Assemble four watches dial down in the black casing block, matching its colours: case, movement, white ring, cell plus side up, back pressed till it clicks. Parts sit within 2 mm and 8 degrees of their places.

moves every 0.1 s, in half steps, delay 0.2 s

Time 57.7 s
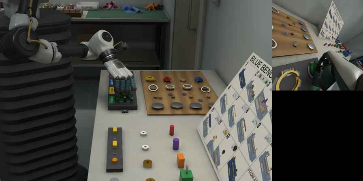C523 R491632539503599488570489430013t517527607i517566608m506544569r490541561l479540555e408576515

R500502500519500501500
hold
hold
hold
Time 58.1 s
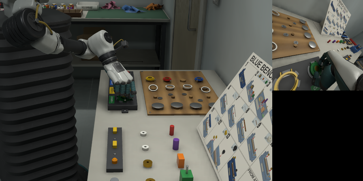C523 R491633538502600503570501429013t517527607i517566608m506544569r490541561l479540555e418560501

hold
hold
R503500503
R503500505
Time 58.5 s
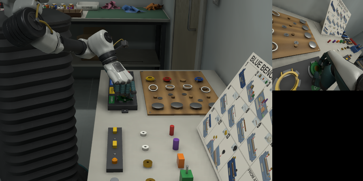C523 R491633539502600503570501429013t517527607i517566608m506544569r490541561l479540555e418559501

hold
hold
hold
Rt499501499i500498499
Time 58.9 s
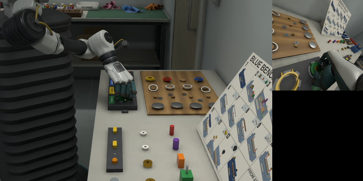C523 R491633539502600503570501429013t517527607i517566608m506544569r490541561l479540555e418560501

R501498504500498500500t500501500i500499500
Rt500498500i500502500
R501498504500498500500t500497500i500503500
R501490502
R501482504500498500500t500499500
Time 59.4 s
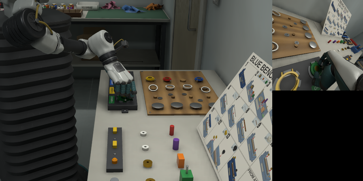C523 R491633539502600503571501429013t517527607i517566608m506544569r490541561l479540555e418560501

R503478512500490500500m500500502r500500502l500500502
R508480521499478502500m500500504
R518486543498462501500m500500504
R527492563498448501500m500500503r500500502l500500502
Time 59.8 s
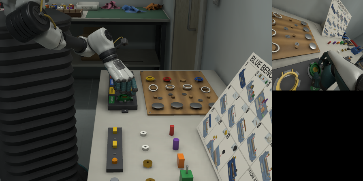C523 R492630539502600504573501432017t517524607i517569608m506544569r490541561l479540555e423553498

R532496574498442501500m500500502
R536496579498440499500r500500502
R537498583499440498500m500500501r500500502l500499501
R537498583500440500500
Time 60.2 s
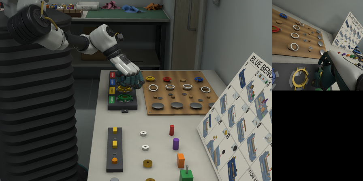C523 R497628550500600503592501461017t517524607i517569608m506543573r490541564l478540558e422559501

R536498581498440501500r500499501
R536498581498440499500l501500501
R536498581499440498500
R536498581500440500500
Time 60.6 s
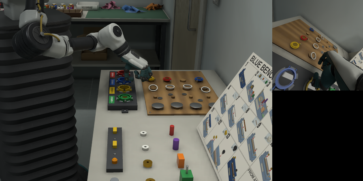C523 R504628567499600501600501504017t517524607i517569608m506543574r490541566l478539559e420574512

R536498581498440501500
R534498580498440499500
R529502571498440499500
R525506555498442501500
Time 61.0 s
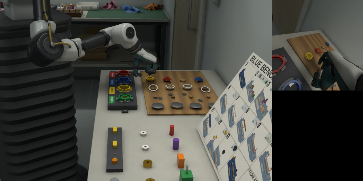C523 R512628584499600500589501546017t517524607i517569608m506543574r490540566l479539560e427584526

R516512537500454500500
R508516521499470498500
R503512510499486498500
hold
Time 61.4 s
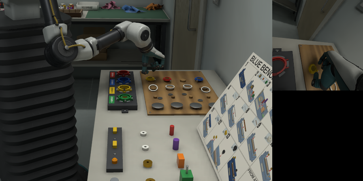C523 R518630596499600499563502577017t517524607i517569608m506543574r490540566l479539560e436588536

hold
hold
hold
hold
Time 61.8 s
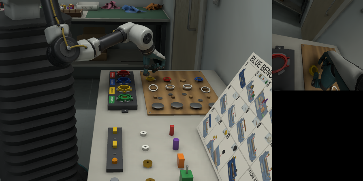C523 R518632597500600499558501581017t517524607i517569608m506543574r490540566l479539560e437589538

R498496501
hold
R498498501
R498498501
hold
R499498502t500501500
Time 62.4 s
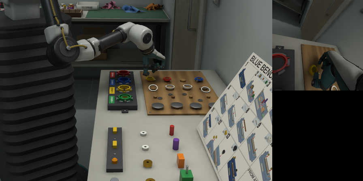C523 R518632597500600499558501581017t517524607i517569608m506543574r490540566l479539560e437589537

R497506503502498501500
R496514501
R498516501
R499516502
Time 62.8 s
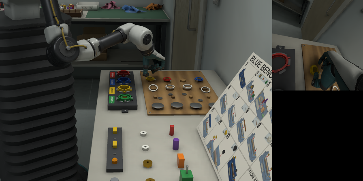C523 R518633597499600500558501582017t517525607i517569608m506543574r490540566l479539560e437589537

R499512502
R499506502
hold
hold
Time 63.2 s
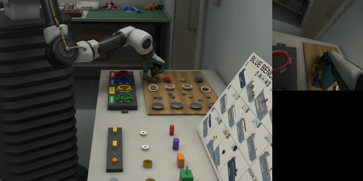C523 R517636597499600500558501582016t517525607i517569608m506543574r490540566l479539560e436589538

hold
R501498502t500505500i500495500
R502498501500502500500
Ri500495500
R500498500500502500500t500500499i500498499
R498500501500502500500t500501498m500500498r500501498l500500498
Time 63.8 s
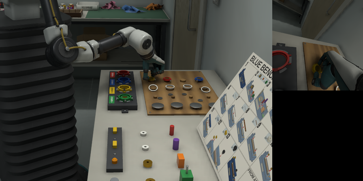C523 R518637597499600500558500581014t517527607i517567608m506543574r490540566l479539560e436590539

R498500501500502500500m500500497r500500497
R499500502500502500500m500500497l500500497
R499498502m500500497r499500497
R499490502500502500500
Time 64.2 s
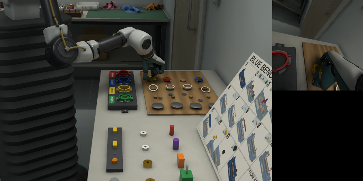C523 R518637597499600500559500581014t517527606i517567608m506543572r491541564l479539558e435590539

R498482501m500500498l500501498
R494470493499508498500t500502500i500497499r500501499
R485462483499518496500
R466466459498532492500
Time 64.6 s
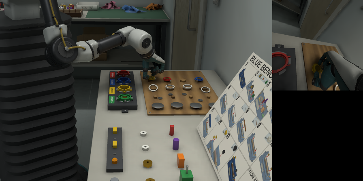C523 R518635597499600500560500580013t517527606i517567608m506543569r490540562l479540556e435589538

R450476437497542490500
R438486423497548490500
R435494420497548490500
R434498416497550490500
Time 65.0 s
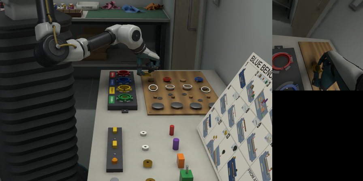C523 R512629588504600499576498565013t517527607i517567608m506543569r490541561l478540555e427584526

R437500420497548490500
R444500430497548490500
R454500444498548492500
R470502465497538495500
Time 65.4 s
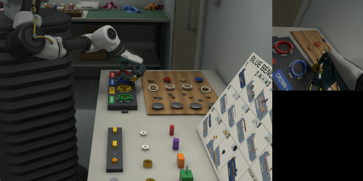C523 R498628570510599495594492534013t517527607i517567608m506543569r490541561l478540555e412572510

R483506482497524497500
R494504493498512499500
hold
hold
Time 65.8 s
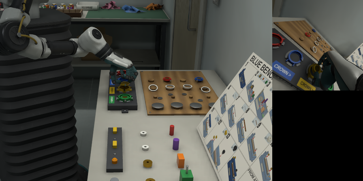C523 R491629561513599491599488508013t517527607i517567608m506543569r490541561l478540555e401571511

hold
hold
hold
hold
R502498506
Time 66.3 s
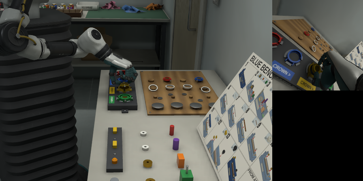C523 R491629561513599490599488506013t517527607i517567608m506543569r490541561l478540555e401571512

hold
hold
hold
R499502502501502496500
R497506503502504491500
